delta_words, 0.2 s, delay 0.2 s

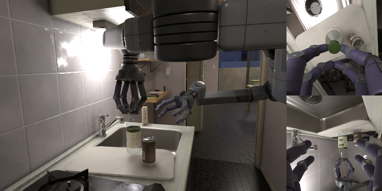R 118 246 929, -74 40 -54, 59 0 -80, 107, tips 22 -64 176, 22 63 176, -22 63 176, -22 -63 176. L -60 169 723, -5 100 -6, 78 0 -63, 22, tips 22 20 176, 22 -21 176, -22 -7 171, -22 8 171. Camera 376, 0 15 99, 100 3 0

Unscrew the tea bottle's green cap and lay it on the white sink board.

R open 1t500500500i500500500m500500500r500500500 L right 1 up 8 close 15t500486495i500519493m500504498r500495498
